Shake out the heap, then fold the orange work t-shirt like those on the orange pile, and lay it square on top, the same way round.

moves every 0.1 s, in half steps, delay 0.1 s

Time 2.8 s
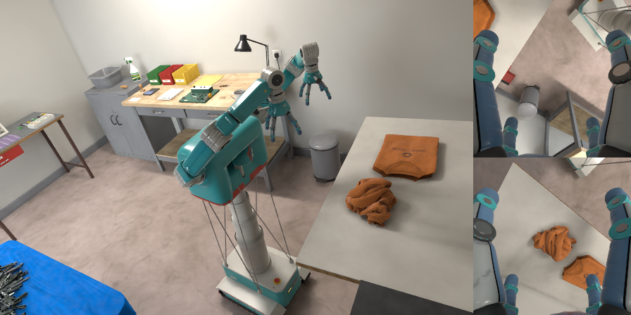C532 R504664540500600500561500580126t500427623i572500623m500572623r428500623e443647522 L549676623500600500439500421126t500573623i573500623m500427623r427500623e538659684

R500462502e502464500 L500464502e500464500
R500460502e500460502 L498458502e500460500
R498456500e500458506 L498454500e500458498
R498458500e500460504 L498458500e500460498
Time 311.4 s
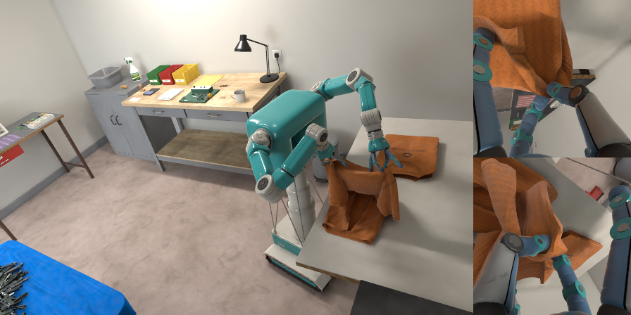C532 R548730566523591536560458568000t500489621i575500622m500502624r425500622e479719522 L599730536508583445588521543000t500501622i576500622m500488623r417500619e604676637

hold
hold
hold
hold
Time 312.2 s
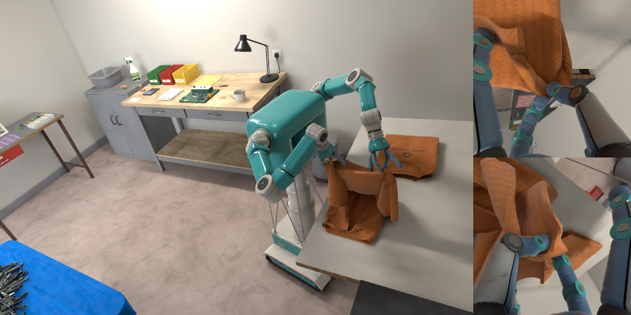C532 R548730566523591536560458569000t500489621i575500622m500502624r425500622e479719522 L599730536508583445588521543000t500501622i576500622m500488623r417500619e604676637

hold
hold
hold
hold
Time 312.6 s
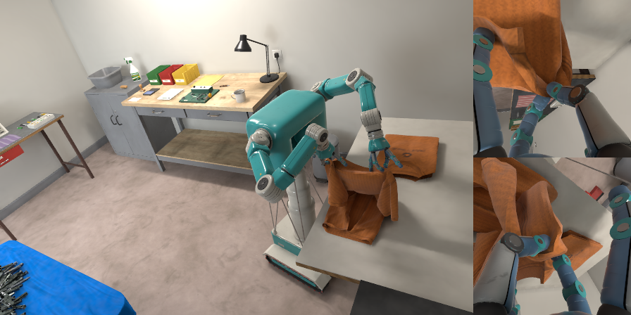C532 R548730566523591536560458569000t500489621i575500622m500502624r425500622e479719522 L599730536508583445588521543000t500501622i576500622m500488623r417500619e604676637

hold
hold
hold
hold
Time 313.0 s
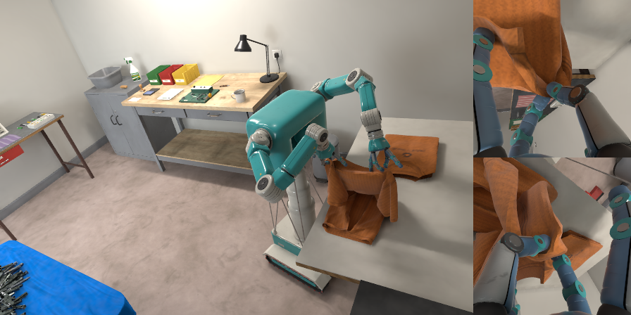C532 R548730566523591536560458569000t500489621i575500622m500502624r425500622e479719522 L599730536508583445588521543000t500501622i576500622m500488623r417500619e604676637

hold
hold
hold
hold
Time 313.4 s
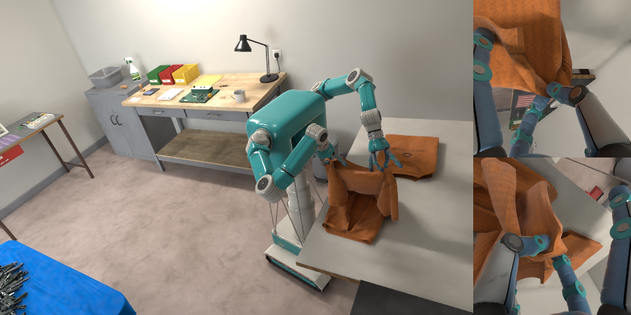C532 R548730566523591536560458569000t500489621i575500622m500502624r425500622e479719522 L599730536508583445588521543000t500501622i576500622m500488623r417500619e604676637

hold
hold
hold
hold
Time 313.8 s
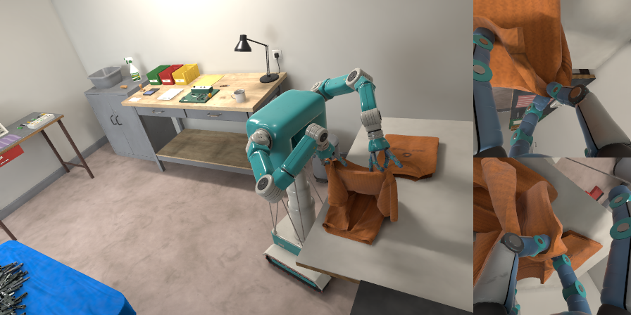C532 R548730566523591536560458569000t500489621i575500622m500502624r425500622e479719522 L599730536508583445588521543000t500501622i576500622m500488623r417500619e604676637

hold
hold
hold
hold
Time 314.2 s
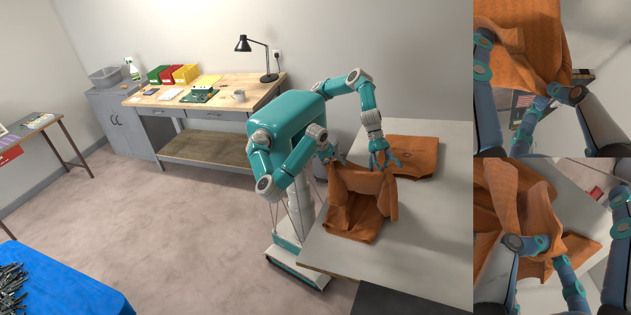C532 R548730566523591536560458569000t500489621i575500622m500502624r425500622e479719522 L599730536508583445588521543000t500501622i576500622m500488623r417500619e604676637

hold
hold
hold
hold
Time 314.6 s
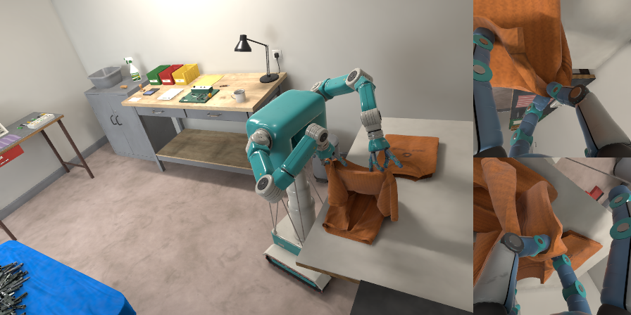C532 R548730566523591536560458569000t500489621i575500622m500502624r425500622e479719522 L599730536508583445588521543000t500501622i576500622m500488623r417500619e604676637

hold
L501496501
R500498503 L503496503 B500500499
B500500497
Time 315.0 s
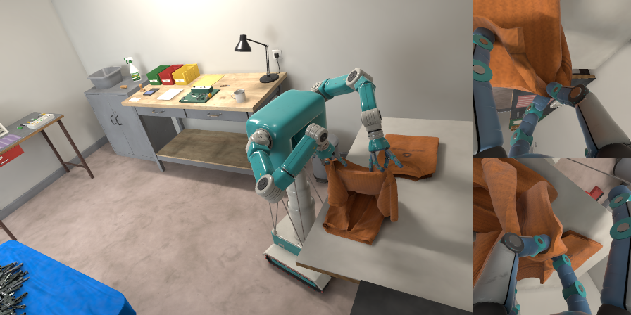C532 R548730566523591536560458568000t500489621i575500622m500502624r425500622e479719522 L599730536508583445588521543000t500501622i576500622m500488623r417500619e604676637

R503496503 L501498504 B500500495
L501498504 B500500492
R501496504500498500500 L503496506500498500500 B500500490
R501498504 L504494507 B500499489
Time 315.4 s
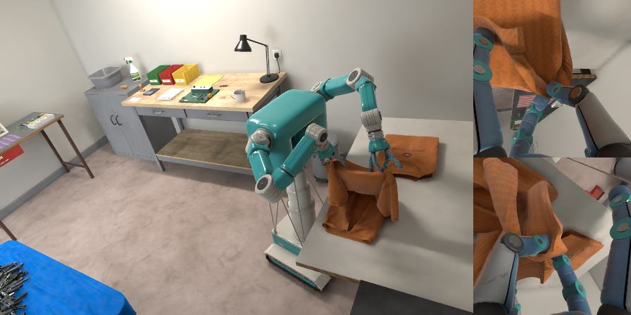C532 R548730566523591535560458568000t500489621i575500622m500502624r425500622e478719523 L598730536507583445588521542000t500501622i576500622m500488623r417500619e604676636

R506498503500498500500 L509496508499498499500 B500499488
R510498504500496500500 L514498511499496499500 B500499487
R510496507500496500500 L514498514500496500500 B500498486
R512496508500496500500 L517496516500496500500 B500497484
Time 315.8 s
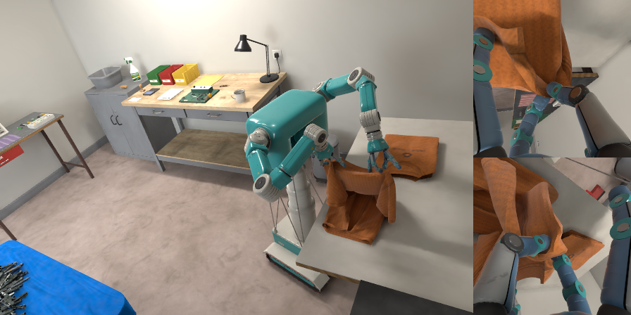C532 R547730566523591535561458567000t500489621i575500622m500502624r425500622e476719525 L597730535506583444589521541000t500501622i576500622m500488623r417500619e605675635

R513498507500494500500 L520496516500494500500 B500497483
R516498506500494500500 L521496516500494500500 B500496482
R518496507500494500500 L524496518500494500500 B500495482
R519496508500492500500 L526498519501494498500 B500494481
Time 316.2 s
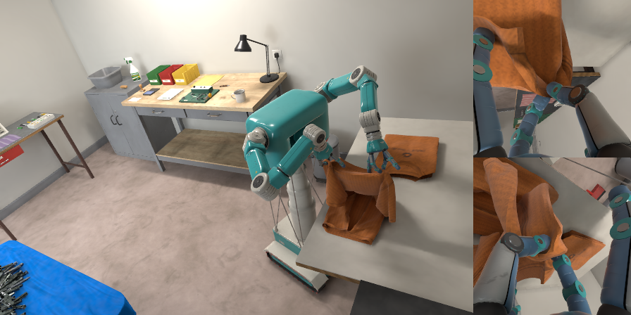C532 R546730566524591535562458566000t500490621i575500622m500502624r425500622e475719527 L596730534506583444589521541000t500501622i576500622m500488623r417500619e607673633

R519498508498492499500 L527496520501492498500 B500494479
R519498508498494499500 L527496521500492500500 B500493478
R519496508500494500500 L527496524498492499500 B501492477
R522496511500492500500 L529498524498492499500 B501491476
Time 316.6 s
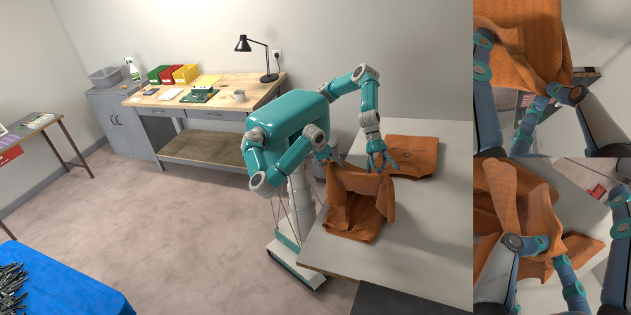C532 R545730566524591534562458566000t500490621i575500622m500502624r425500622e472719531 L595730534506583444589521540000t500501622i576500622m500488623r417500619e610669631

R523498509500492500500 L532498523500492500500 B501490476
R523498509500490500500 L532496525500492500500e512482518 B502489474
R522496510500492500500 L532494524500492500500 B503488473
R524496511500492500500 L534496524501492498500 B503487475
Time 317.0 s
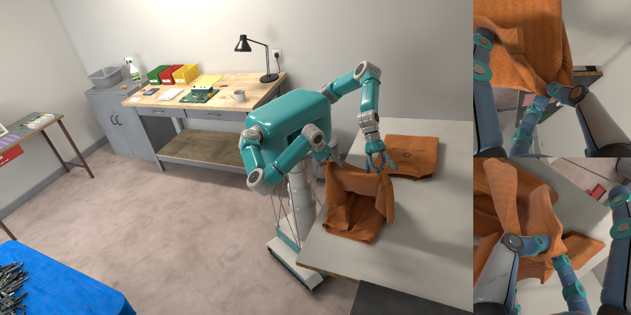C532 R544730566524591534563458566000t500490621i575500622m500502624r425500622e470718536 L594730533505583444590521539000t500501622i576500622m500488623r417500619e611666629

R529498511500490500500 L540500530501490498500 B503486476
R530496513500488500500 L540496531500490500500 B503485476
R527496513501490498500 L536496530500490500500 B502484477
R528498511501490498500 L538496530500490500500 B502483477
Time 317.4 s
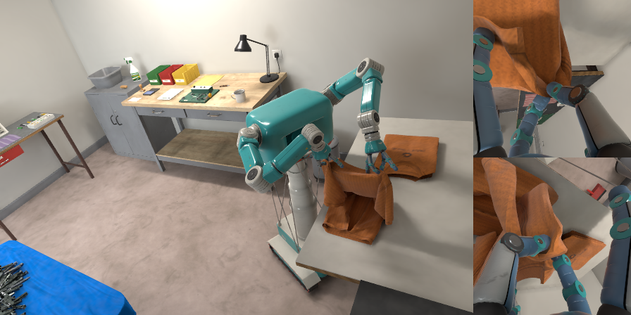C532 R545730566524591535562458566000t500490621i575500622m500502624r425500622e470718540 L595730534505583444589521540000t500501622i576500622m500488623r417500619e614662628

R526498511500490500500 L535496527498490499500 B503482474
R522496509498492499500 L532496525499490497500 B502481477
R525496507498492499500 L537498526501490498500 B502480481
R528496515500490500500 L539496531500492500500 B502479476
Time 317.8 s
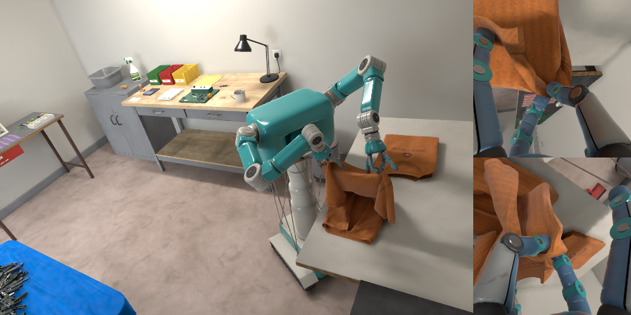C532 R545730565524591534563458566000t500490621i575500622m500502624r425500622e468717545 L595730533506583444589521540000t500501622i576500622m500488623r417500619e616659625

R523496512500492500500 L530496526500492500500 B502478479
R524498510500492500500 L533498524500490500500 B502477480
R522496511500492500500 L531494525500492500500 B502476480
R522498510500492500500 L531496524500492500500 B501475483
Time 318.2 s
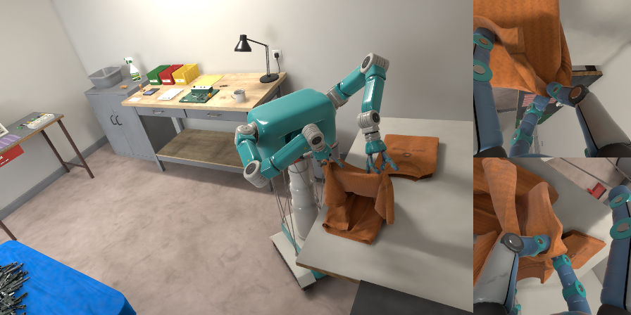C532 R545730565524591535563458566000t500490621i575500622m500502624r425500622e468716548 L595730533505583444589521540000t500501622i576500622m500488623r417500619e618656623

R521498512500492500500 L532496524501492498500 B501475483
R518496510500492500500 L526496522501494498500 B501474481
R513496506500494500500 L519498519500494500500 B501473484
R517498507500494500500 L524498518500494500500 B501473486
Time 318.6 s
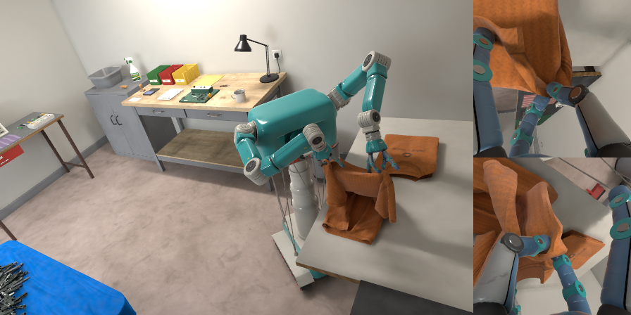C532 R546730565524590535562458566000t500490621i575500622m500502624r425500622e469716551 L596730534506583445589520540000t500501622i576500622m500488623r417500619e619655622

R517496512498494499500 L523494520498494499500 B501472487
R516496509498494499500 L522496519498494499500e489482516 B500471490
R512496508500494500500 L520498518500494500500e479478515 B500471490
R509498507 L515494514e483484510 B501470488
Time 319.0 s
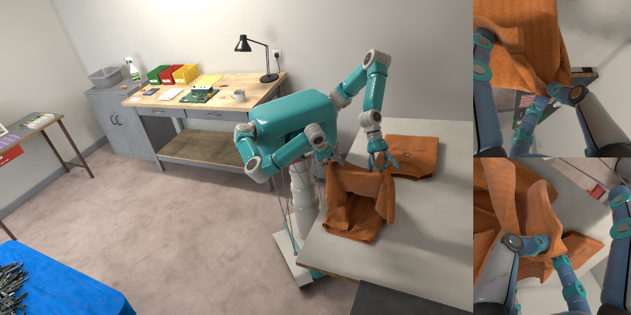C532 R547730566523591535561458567000t500490621i575500622m500502624r425500622e470715554 L597730535506583444589521541000t500501622i576500622m500488623r417500619e618651622

R505498503500498500500 L508498508501498498500e490490506 B501470492
R510498502500496500500 L512498509500496498500e490490508 B500469499
R515496508500496500500 L517496514500494500500e489488512
R508496508500496500500 L513494514e492490508 B500469499
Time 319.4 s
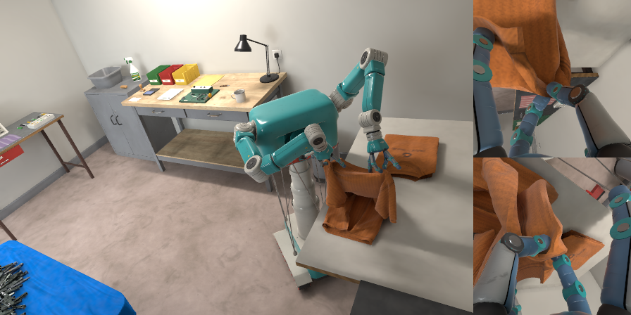C532 R548730566523591535561458568000t500490621i575500622m500502624r425500622e470714555 L598730535507583444588521543000t500501622i576500622m500488623r417500619e615648622

hold
R500498500
hold
hold
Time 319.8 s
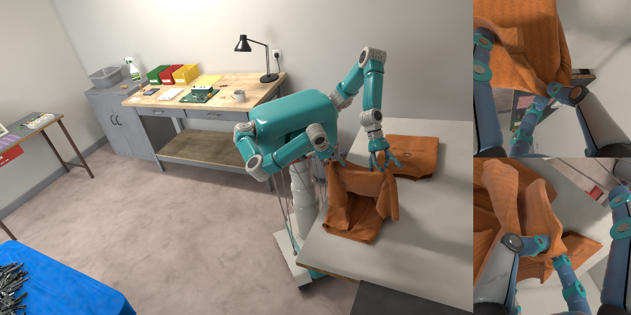C532 R548730566523591536560458568000t500490621i575500622m500502624r425500622e471714555 L599730536508583445588521543000t500501622i576500622m500488623r417500619e615648623

hold
L500498502
hold
hold
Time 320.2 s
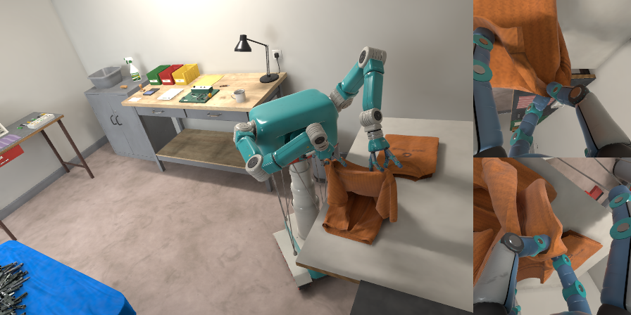C532 R548730566523591536560458568000t500490621i575500622m500502624r425500622e471714555 L599730536508583445588521543000t500501622i576500622m500488623r417500619e615648623

B500500500
hold
hold
hold
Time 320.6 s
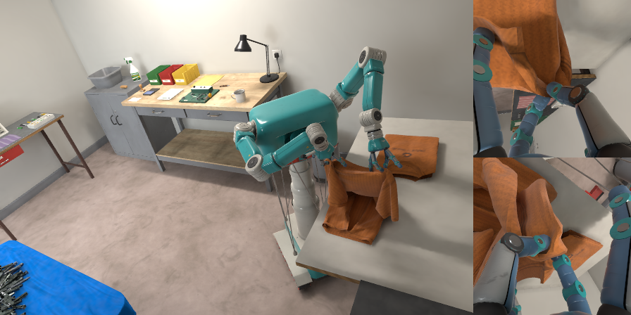C532 R548730566523591536560458568000t500490621i575500622m500502624r425500622e471714555 L599730536508583445588521543000t500501622i576500622m500488623r417500619e614648622

hold
hold
hold
hold
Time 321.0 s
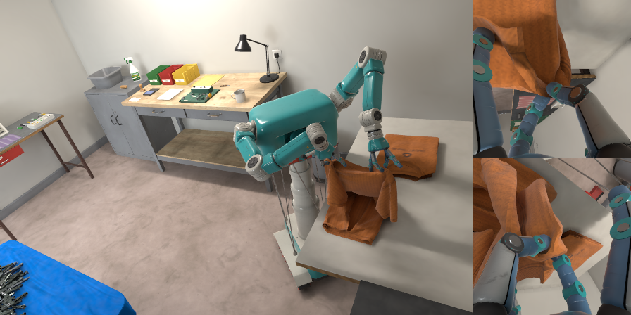C532 R548730566523591536560458568000t500490621i575500622m500502624r425500622e471714555 L599730536508583445588521543000t500501622i576500622m500488623r417500619e614648622

hold
hold
hold
hold
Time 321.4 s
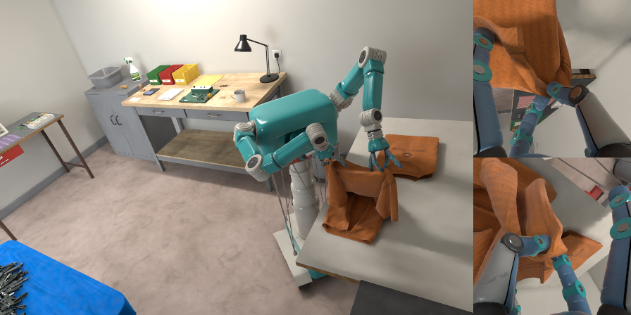C532 R548730566523591536560458568000t500490621i575500622m500502624r425500622e471714555 L599730536508583445588521543000t500501622i576500622m500488623r417500619e614648623

hold
hold
hold
hold
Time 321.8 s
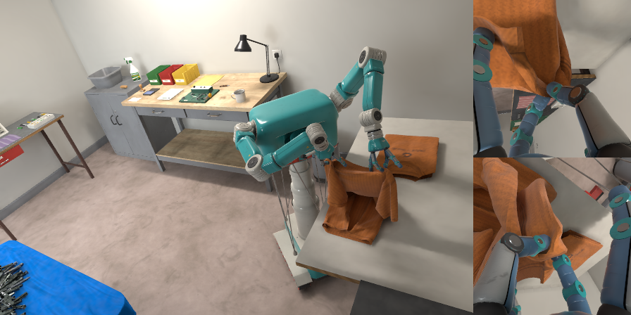C532 R548730566523591536560458568000t500490621i575500622m500502624r425500622e471714555 L599730536508583445588521543000t500501622i576500622m500488623r417500619e614648623

hold
hold
hold
hold
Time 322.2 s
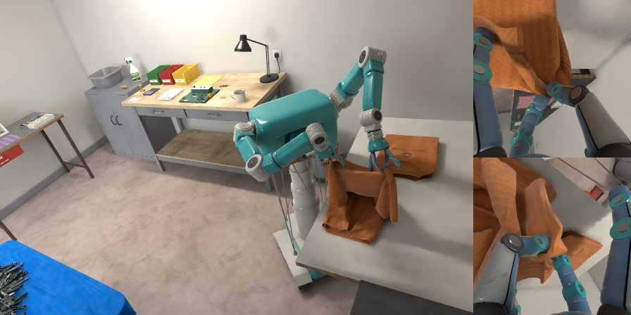C532 R548730566523591536560458568000t500490621i575500622m500502624r425500622e471714555 L599730536508583445588521543000t500501622i576500622m500488623r417500619e614648623

hold
hold
hold
R505498503 L493498511506502499500
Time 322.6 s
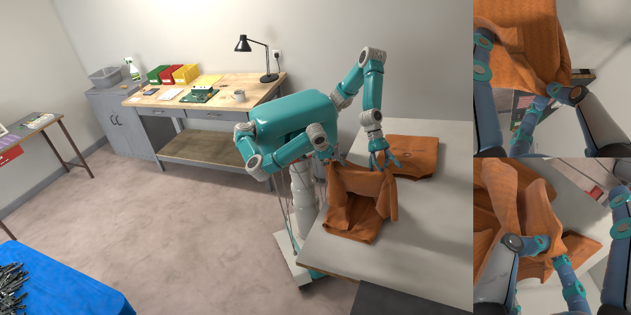C532 R548730566523591536560458568000t500490621i575500622m500502624r425500622e471714555 L599730536508583445588521543000t500501622i576500622m500488623r417500619e614648623

R513498505e506490501 L487498519511504499500
R515500508e504484501 L486498523513504499500
R513500507e502482500 L484498523514504501500
R511502505498500500500e506492501 L485500521514504501500
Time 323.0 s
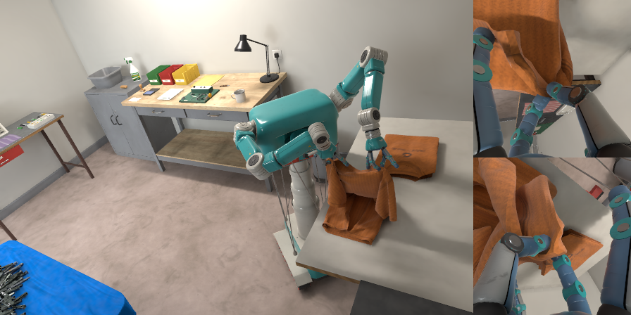C532 R551731567523591536560458568000t500490621i575500622m500502624r425500622e472711555 L596730540506588452589517542000t500501622i576500622m500488622r417500619e617648623

R513504505 L487502519515504499500
R513504505 L489504518515504499500
R511504507 L489506518515504499500
R511504507500500502500 L489504518513504499500
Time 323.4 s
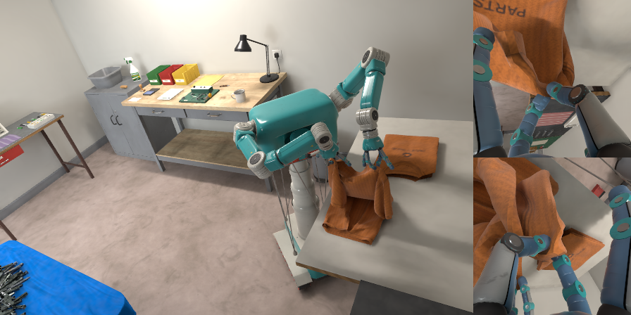C532 R553732567523591535560459568000t500490621i575500622m500502624r425500622e474712556 L593732544505592462590512541000t500501622i576500622m500488622r417500619e618650621

R509506506 L489504518513506499500
R509506506 L492506517514506501500
R509508506498500500500 L492506515514504501500
R508510508 L494508515510502500500
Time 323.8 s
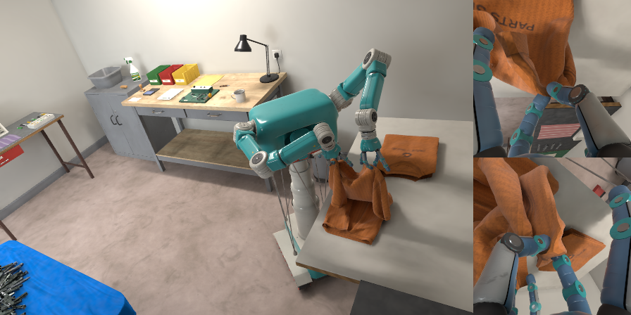C532 R556734568522591535560459569000t500490621i575500622m500502624r425500622e476712556 L591734547504596472592508539000t500501622i576500622m500488622r417500619e619652620

R506512510498502501500 L494510515508502500500
R506514510 L494514517508504500500
R508516508500502502500 L494518515506502499500
R509520506500502502500 L497520514506502499500
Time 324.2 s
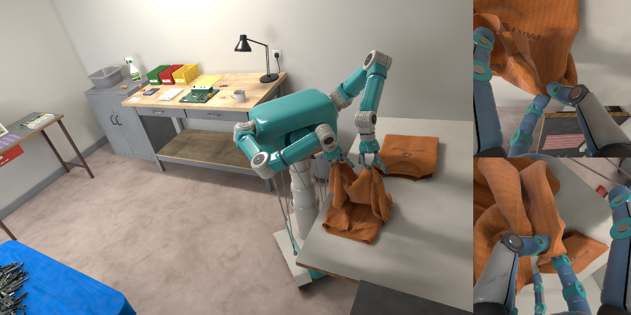C532 R557738570521592534561461568000t500490621i575500622m500502624r425500622e477714556 L590738550503597477592506538000t500501622i576500622m500488622r417500619e619653618

R506520508498504501500 L497520514506502501500
R504520507497502503500 L497520512508502502500
R503518505498502501500 L496518507506502499500
R500516502 L498516501
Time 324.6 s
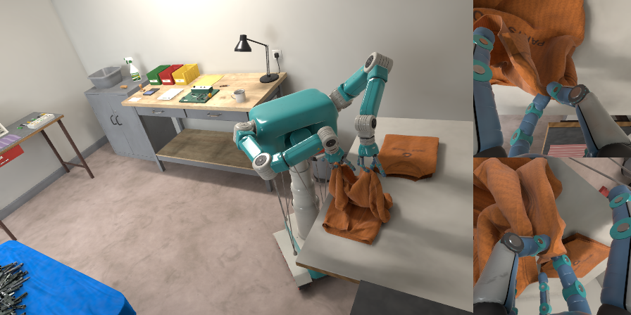C532 R558743571520593532563463568000t500490621i575500622m500502624r425500622e478716557 L590743552503598482593504537000t500501623i576500622m500488622r417500619e619655616

R498516501 L498516501502500500500
R498516500 L500516502501498502500
R498514500500500502500 L499514498
R495514497 L499514496498498500500
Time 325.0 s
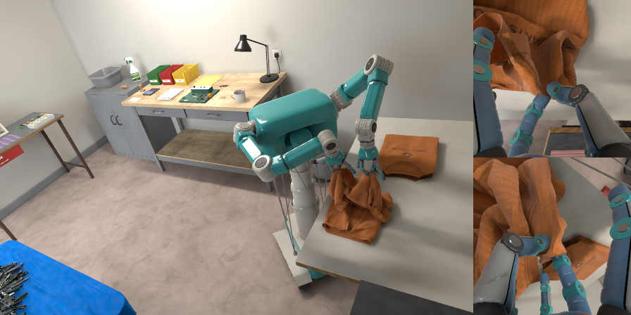C532 R558746571521593532564463568000t500490621i575500622m500502624r425500622e478718557 L589746552502599483593504537000t500501623i576500622m500488622r417500619e619656614

R495514497 L497514495498496500500
R493514496 L497514495
R493512494 L498512493500498500500
L499506496
